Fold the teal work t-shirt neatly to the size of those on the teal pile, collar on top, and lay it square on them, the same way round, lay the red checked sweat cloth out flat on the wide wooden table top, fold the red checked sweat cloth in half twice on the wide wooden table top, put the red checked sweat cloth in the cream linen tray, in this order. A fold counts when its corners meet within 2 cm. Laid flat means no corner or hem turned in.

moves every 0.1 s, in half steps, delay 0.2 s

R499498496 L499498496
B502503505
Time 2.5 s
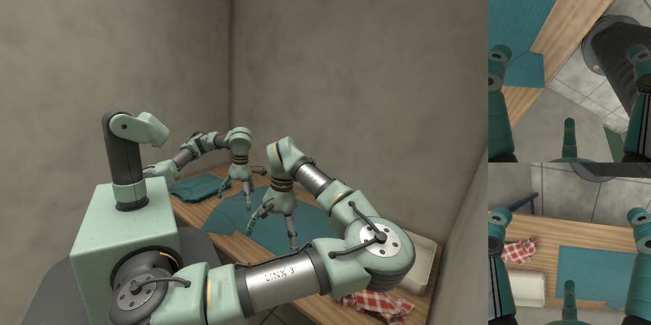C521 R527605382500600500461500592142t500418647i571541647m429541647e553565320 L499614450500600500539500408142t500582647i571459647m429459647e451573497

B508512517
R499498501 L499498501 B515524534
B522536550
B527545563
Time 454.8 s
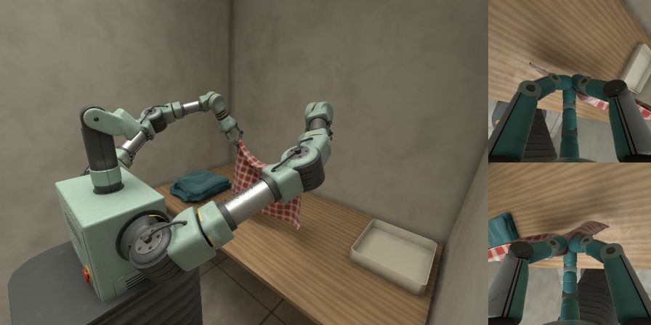C521 R564580464501588548498548412001t500488645i506504644m495504643e536550374 L494580529546588514584452526000t500510645i506499644m495497644e403546495

R498500499
L500500497
hold
hold
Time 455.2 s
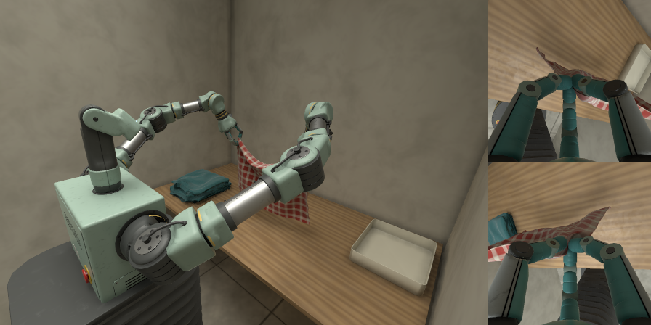C521 R564580464501588548498548412001t500488645i506504644m495504643e536550374 L494580529546588514584452526000t500510645i506499644m495497644e403546495

hold
hold
hold
hold
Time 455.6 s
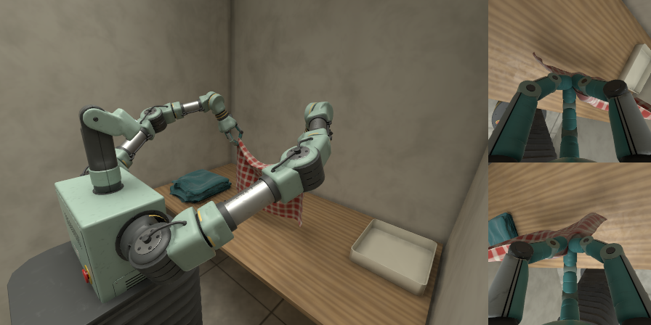C521 R564580464501588548498548412001t500488645i506504644m495504643e536551374 L494580529546588514584452526000t500510645i506499644m495497644e403546495

hold
hold
hold
hold
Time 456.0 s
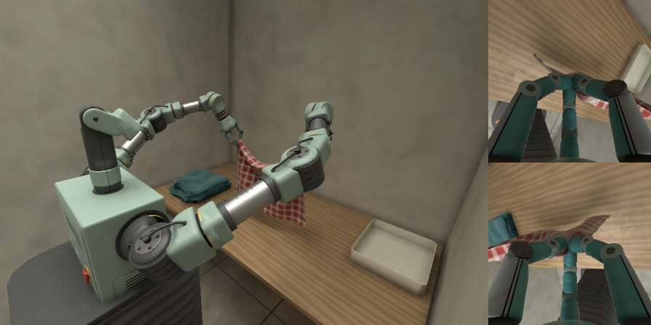C521 R564580464501588548498548412001t500488645i506504644m495504643e536551374 L494580529546588514584452526000t500510645i506499644m495497644e403546495

hold
hold
hold
hold
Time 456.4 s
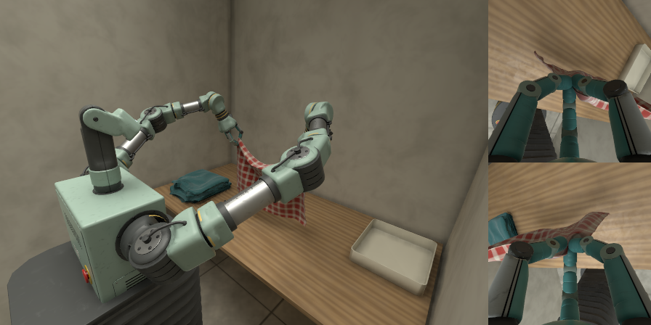C521 R564580464501588548498548412001t500488645i506504644m495504643e536551374 L494580529546588514584452526000t500510645i506499644m495497644e403546495

hold
hold
hold
hold
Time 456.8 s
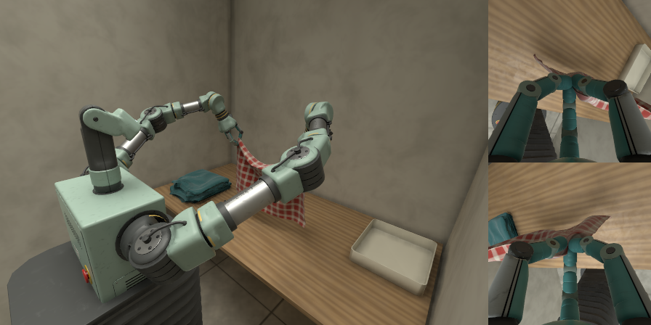C521 R564580464501588548498548412001t500488645i506504644m495504643e536551374 L494580529546588514584452526000t500510645i506499644m495497644e403546495

hold
hold
hold
hold
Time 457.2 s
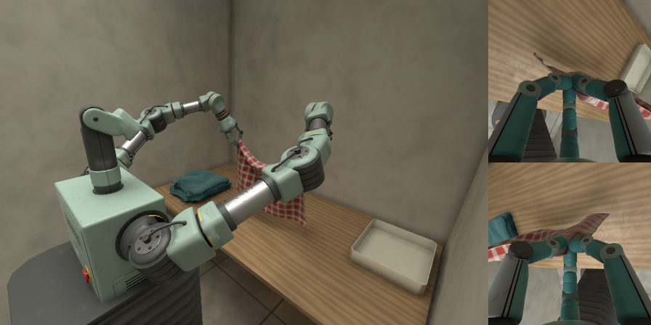C521 R564580464501588548498548412001t500488645i506504644m495504643e536551374 L494580529546588514584452526000t500510645i506499644m495497644e403546495

hold
hold
hold
hold
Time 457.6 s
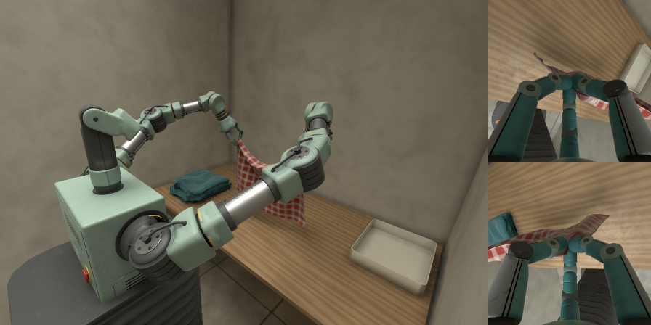C521 R564580464501588548498548412001t500488645i506504644m495504643e536551374 L494580529546588514584452526000t500510645i506499644m495497644e403546495

hold
hold
hold
hold
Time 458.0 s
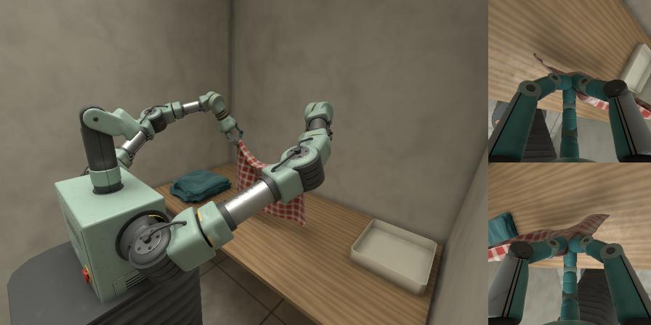C521 R564580464501588548498548412001t500488645i506504644m495504643e536551374 L494580529546588514584452526000t500510645i506499644m495497644e403546495

hold
hold
R503500503503500500500 L503498505501500498500
R511502509 L510500516501500496500
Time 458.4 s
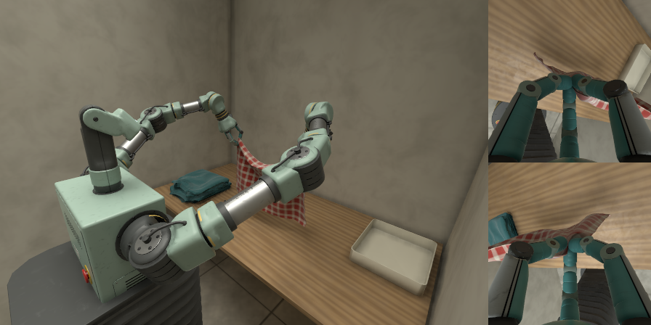C521 R564580464501588548498548412001t500488645i506504644m495504643e536551374 L494580529546588514584452526000t500510645i506499644m495497644e403546495

R523506516507500501500 L522506530503500493500
R532510524510500500500 L531512541503500490500
R539516529514500499500 L538518549504500488500
R542524531516500500500 L539524550504500485500
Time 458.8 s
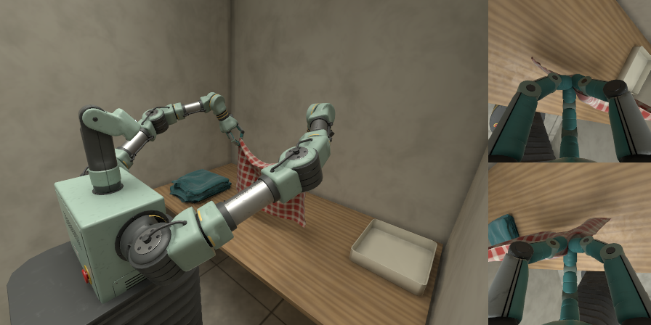C521 R566581466501587550498550413001t500488645i506504644m495504643e536551376 L497581533548586515583450525000t500510645i506499644m495497644e405548495

R540530530517502498500 L538530549505500484500
R537536527518502499500 L533536545505502484500
R531542525518502499500 L530542540505500484500
R526546521517500501500 L526546534507500485500
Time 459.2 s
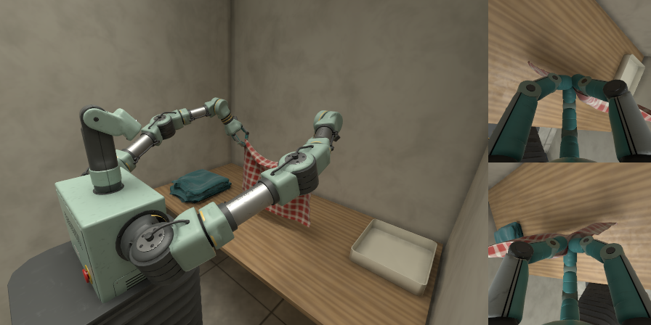C521 R574585472501582557498557418001t500488645i506504644m495504643e536557381 L504585541555582516578443524000t500510645i506499644m495497644e412553496

R522550518516500500500 L523548526507500485500
R518548512514500499500 L516548521506500487500
R509542508511502499500 L510540513504500488500
R505530504508502499500 L503532505503500490500
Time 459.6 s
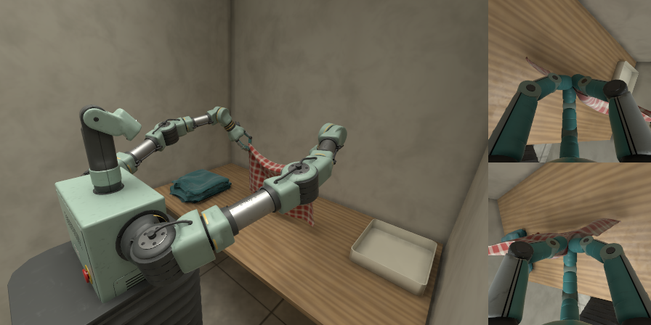C521 R579593477501576565498565424001t500488645i506504644m495504643e538564382 L509593548562577518573436522000t500510646i506499644m495497644e415561497

R497520500 L498518499
R495512493503500500500 L492512494
R489512488 L490512490
R487514484 L486516486
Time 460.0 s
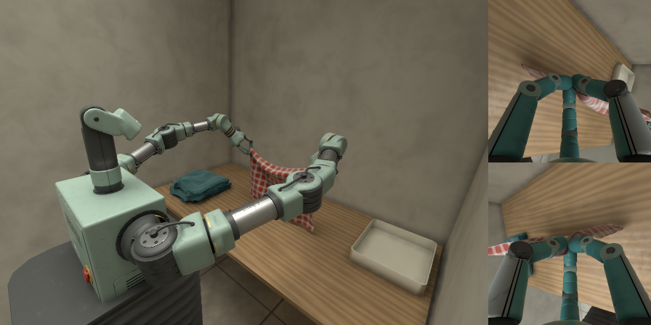C521 R581599478502573568498568427001t500488645i506504644m495504643e540569380 L511599549566573519570432521000t500510646i505499643m495497644e412566500

R481518482 L484520482
R479524478 L480524476
R476528475 L477528474
R474534471 L474532471
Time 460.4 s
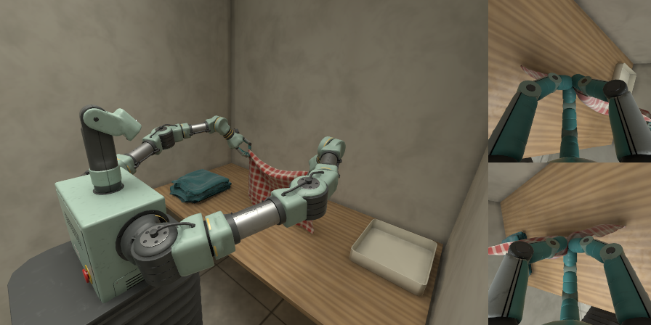C521 R579602476502573568498568427001t500488645i506504644m495504643e542571376 L509602548566573520570431521000t500510646i505499643m495497644e409567502

R473536470 L473534470
R470536468 L471536469
R468536469 L470538468
R468538466 L468538466
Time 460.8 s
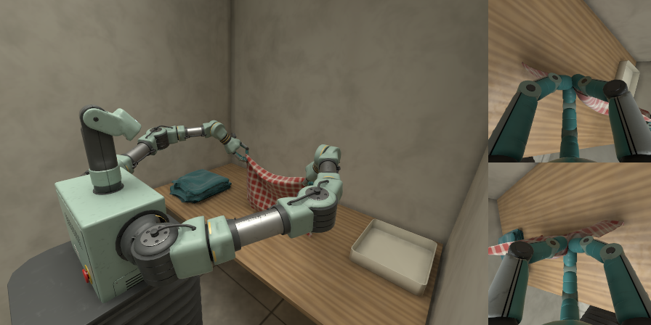C521 R575608472502573568498568427001t500488645i506504644m495504643e546574368 L505608543566573520570431521000t500510646i505499643m495497644e401569504

R468540466 L466540465
R468542464 L468542464
R465542464 L466544462499502502500
R463544463 L465544461
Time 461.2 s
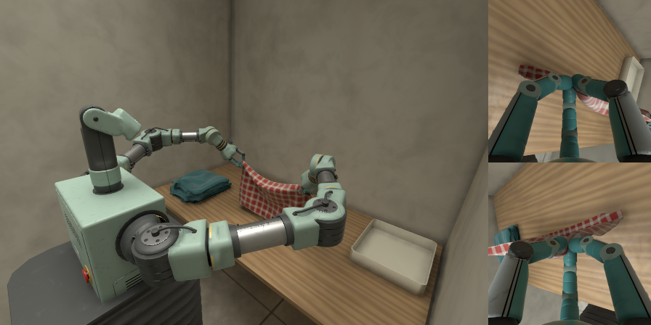C521 R570615467502573568498568427001t500488645i506504644m495504643e548578360 L500615538566573520570431521000t500510646i505499643m495497644e394572506

R462544461 L463544460
R462546459 L463544460
R462546459 L462546459
R460548457 L460548457
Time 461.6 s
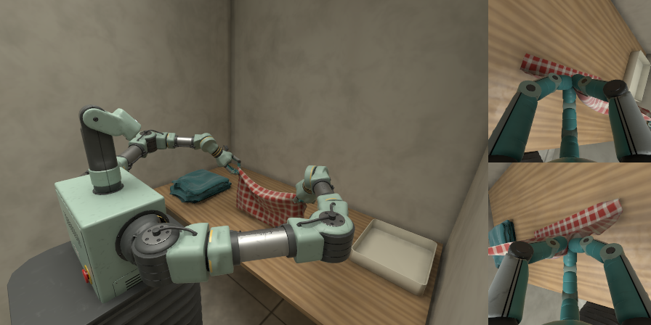C521 R564623461502573568498568427001t500488645i506504644m495504643e549582352 L494623532565573519570432520000t500510646i505499643m495497644e387574508

R458548456 L460550454
R457552455 L457550455e468522502
R457550455 L458550453e466520501
R457554452 L457552452
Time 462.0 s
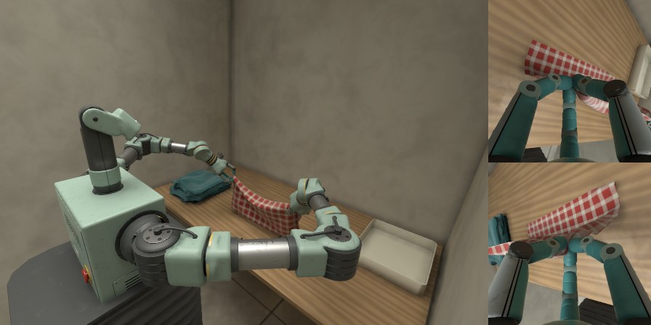C521 R558631454502573568498568427001t500488645i506504644m495504643e550586344 L488631525565573519570432520000t500510646i505499643m495497644e380578508

R455554451 L455556451
R453554449 L453556449
R452554448 L452556448
R449556448 L452556448
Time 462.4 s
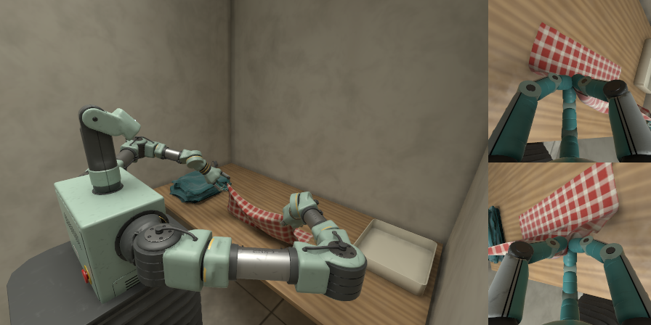C521 R550640446502573568498568427001t500488645i506504644m495504643e550590337 L481640518565573519570432520000t500510646i505499643m495497644e374582508

R450560447 L450558447
R449560446 L449560446
R450558447e492526465 L452558445e471538495
R453554449 L453554449e475536493
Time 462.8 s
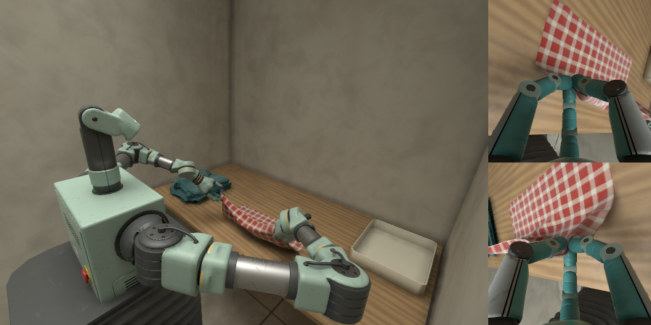C521 R542650438502573568498568427001t500488645i506504644m495504643e549595329 L472650509565573519570432520000t500510646i505499643m495497644e367588508

R458546456 L460546454e479530494
R465540461 L465540461e482530493
R470530470 L471530469e487524494
R478522477 L478524477e491520495
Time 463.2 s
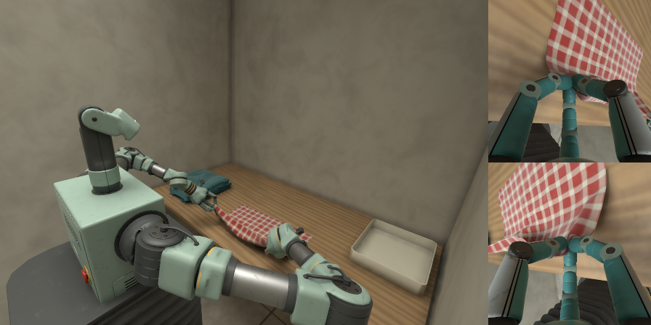C521 R535660430502573568498568427001t500488645i506504644m495504643e547599323 L465659501565573519570432520000t500510646i505499643m495497644e362595507

R486512486 L486512486e497510497
Le498506499
hold
L498498499
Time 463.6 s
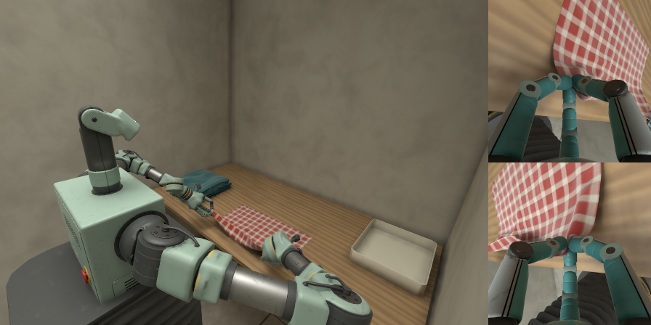C521 R531664426502573568498568427001t500488645i506504644m495504643e546602320 L462664498565573519570432520000t500510646i505499643m495497644e359598506

hold
hold
hold
hold
hold
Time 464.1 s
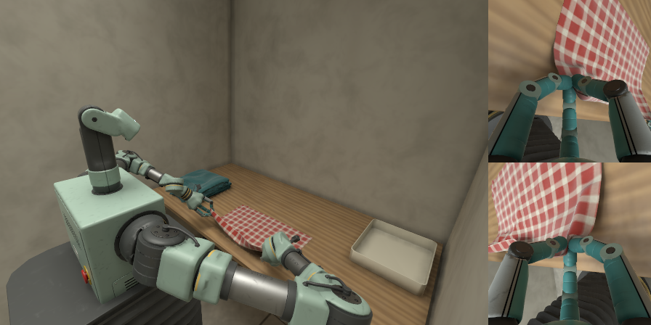C521 R531664426502573568498568427001t500488645i506504644m495504643e546602320 L462664498565573519570432520000t500510646i505499643m495497644e359599506

R499498502
hold
hold
hold
hold
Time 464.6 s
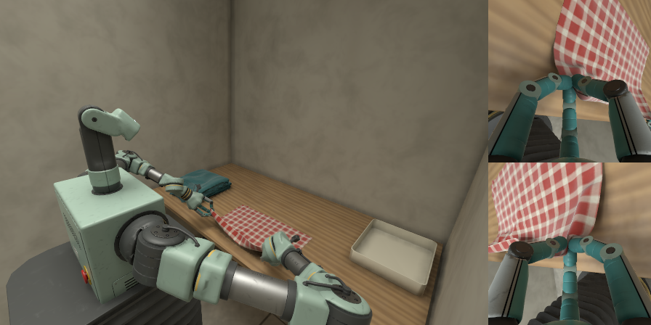C521 R531664427502573568498568427001t500488645i506504644m495504643e546602320 L462664498565573519570432520000t500510646i505499643m495497644e359598506

hold
hold
hold
hold
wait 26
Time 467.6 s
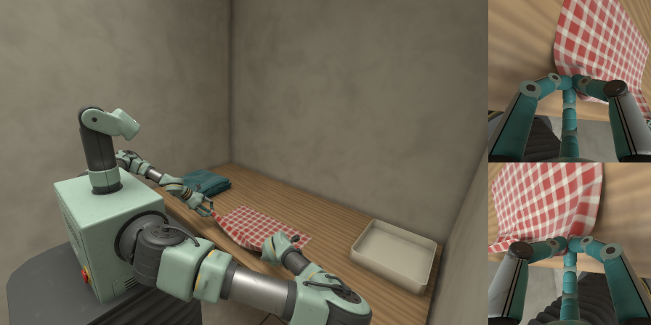C521 R531664427502573568498568427001t500488645i506503644m495504643e546602320 L462664498565573519570432520000t500510646i505499643m495497644e359598506

hold
hold
hold
hold
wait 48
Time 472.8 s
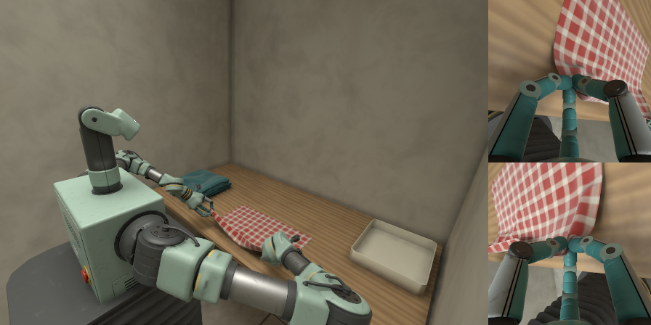C521 R531664427502573568498568427001t500488645i506503644m495504643e546602320 L462664498565573519570432520000t500510646i505499643m495497644e359598506

hold
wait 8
R498498496 L497500497501500498500
R495502493 L494502495501502498500
R495506491503500500500 L489508491501504498500
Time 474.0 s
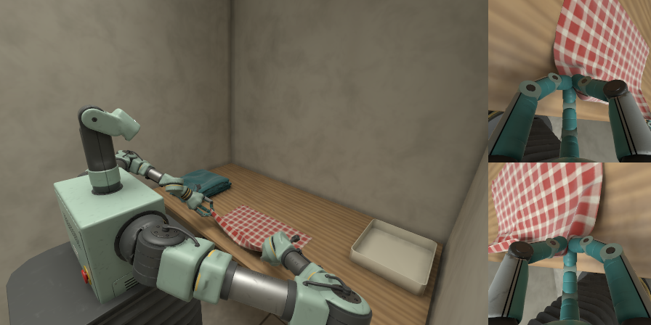C521 R531664427502573568498568427001t500488645i506503644m495504643e546602320 L462664498565573519570432520000t500510646i505499643m495497644e359598506

R492512488503502500500 L486512489500506500500
R492516488 L483516486500508500500
R492518488 L484518485500508500500
R494520488502502501500 L484520487500508500500
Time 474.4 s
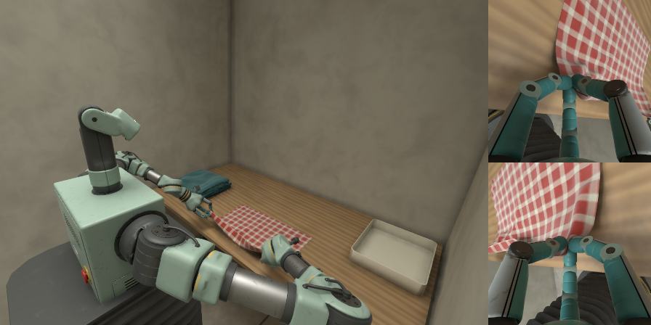C521 R531665425503573569498569428001t500488645i506503644m495504643e546603319 L460665497566573518571432519000t500510646i505499643m495497644e357599505

R494522488503502500500 L486524489500508500500
R494526488503502500500 L488526490501508498500
R495528491503502500500 L489528491500508497500
R495528491 L491528492498508499500
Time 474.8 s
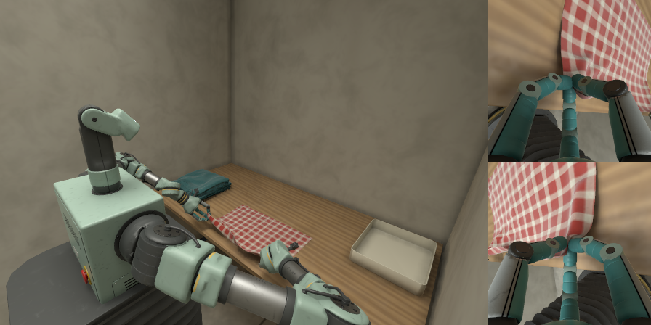C521 R530669424503572569497569428001t500488645i506503644m495504643e545606318 L458669495567573515571432515000t500510646i505499643m495497644e355601505

R495528493 L491526495500508500500
R497522495501502498500 L494522495500508500500
R498518496 L495518496
hold
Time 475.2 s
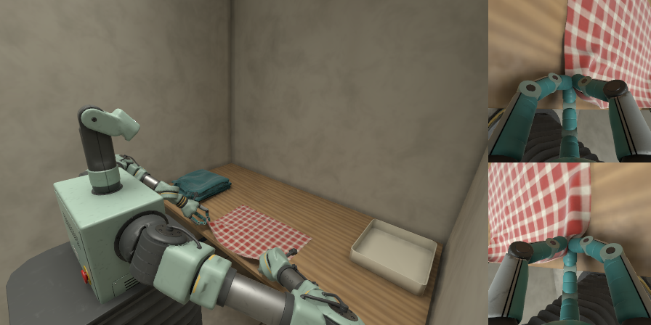C521 R529674422504571570496570429001t500488645i506503644m495504643e544609317 L456674494568573511572431512000t500510646i505499643m495497644e354603504

hold
hold
hold
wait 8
R498498499
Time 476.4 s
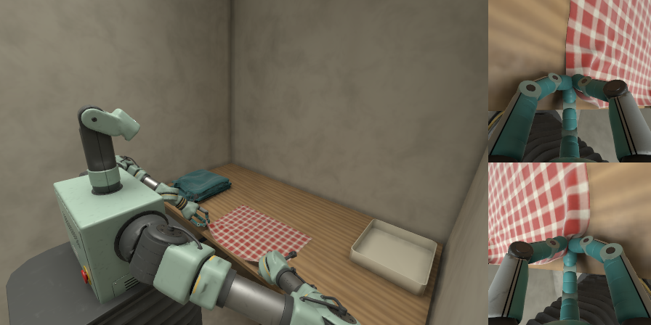C521 R529676422505571570496570429001t500488645i506503644m495504643e543611317 L456676493568572510572431511000t500510646i505499643m495497644e354605503

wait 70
Lt500489494
Rt500506497i495497497m504497497 Lt500491495i492503495m509506494
Rt500501500i501501500m498501501 Lt500497499i499498500m501501499
Rt500497501i507504502m492504503 Lt500503501i505495503m494497502
Rt500496501i508504503m491504503 Lt500504501i507494503m493496502
Ri507504503 Lt500504501m493497502
Rt500496501i505503501m495503501 Lt500503500i504497501
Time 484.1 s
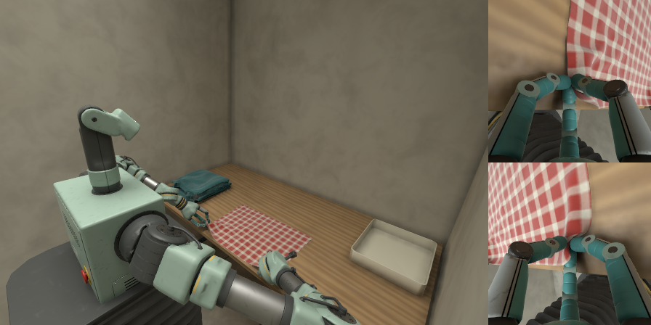C521 R529676422505571570496570429008t500486646i510506645m491506645e543611317 L456676493568572510572431511004t500511646i508496645m492495645e354605503

R498496499 L497496497t500503500i503498500m497498500e497508497
Rt500497500m498502500 Le495510496
R498494496t500498500i502501500m498501500 Lt500503500i503498500m497498500
Rt500498500i502501500m498501500 L496494499
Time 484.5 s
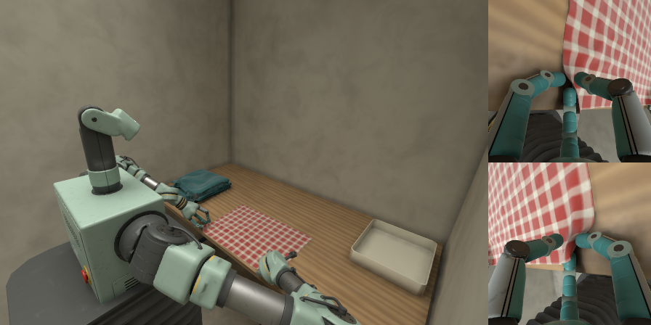C521 R529676422505571570496570429020t500482647i516509646m485509646e543611317 L456676493568572510572431511015t500516646i513492646m487492647e353605503

Rt500497500i503502500m497502500 Lt500504500i504498500m496498500
R498496496 L496494499
Rt500497500i503502500m497502500 Lt500505500i504497500m496498500
R498494496t500497500m497501500 L497496497t500502500i503498500
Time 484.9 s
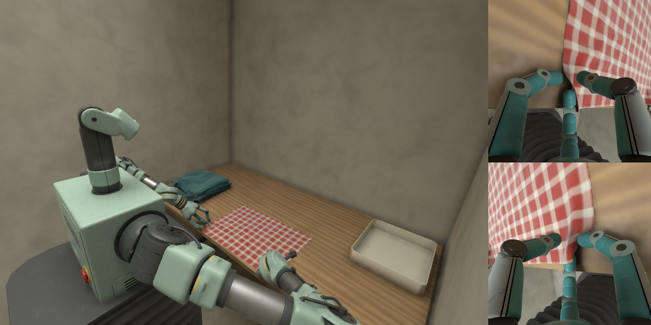C521 R529676422505571570496570429026t500479647i518510646m482511646e543610316 L456676493568572510572431511023t500520646i517490646m483490647e352606503

Rt500496500i503502500m497502500 L497496497t500505500i504497500m496498500
hold
Rm498501500
Rt500498500i502501500m498501500 L498496499t500502500i503499500m497499500
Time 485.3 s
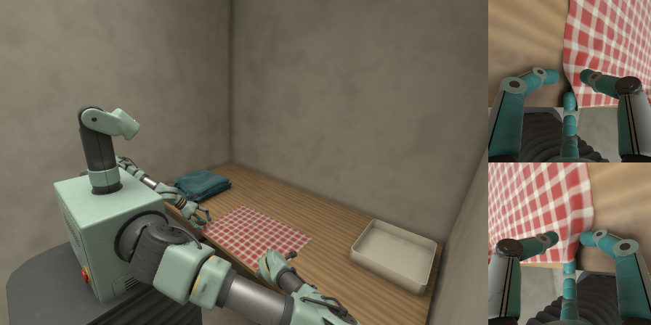C521 R529675421505571570496570429034t500475647i521512646m479512646e543610316 L455675493568572510572431511032t500524647i521488646m479488647e352606503

R498498496 L496496499m498499500
R499496492500498500500t500498500i503501500m497501500 L493496497500502500500t500502500i503499500m497498500
R497496485i502501500m498501500 L487496494500504500500t500502500
R497496482497496500500t500498500i503502500m497501500 L482496493500506503500t500503500i502499500m498498500
R495496475497494500500t500498500 L476496491500508503500m498499500
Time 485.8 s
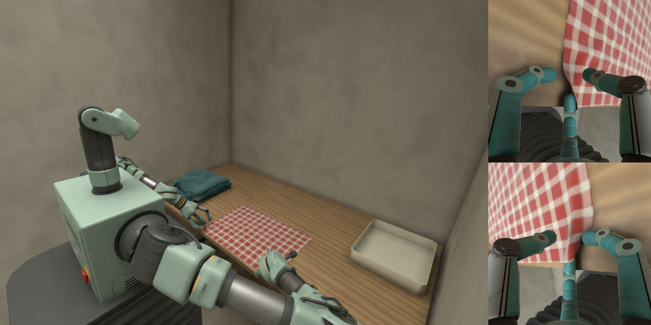C521 R529675421505571570496570429039t500472647i524514646m476514646e543610315 L455675493568572510572431511039t500527647i524486646m476487647e351605503

R494496472497492500500t500497500i502501500m498501500 L472496490500510503500t500503500i502499500m498499500
R494496467497490500500 L468496489500510503500i502499500m498499500
R494494467496490499500t500497500i502501500m498502500 L465494489500510503500t500502500i503498500m498499500
R494492467496492499500 L465494489500510503500m498499500
